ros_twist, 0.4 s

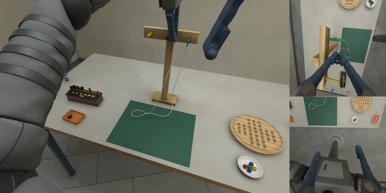R 340 0 543, 0 0 -100, 36 -93 0, 124. L 690 249 402, 15 -8 -99, -98 -12 -14, 1. Camera 94 42 633, 66 37 -65, 49 -87 0

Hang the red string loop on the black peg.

right_twist: {linear: {x: 0.000, y: 0.000, z: 0.000}, angular: {x: 0.00, y: 0.00, z: 0.00}}
right_gripper: {position: 0.124}
left_twist: {linear: {x: 0.014, y: 0.004, z: -0.002}, angular: {x: 0.00, y: 0.00, z: 0.00}}
left_gripper: {position: 0.000}
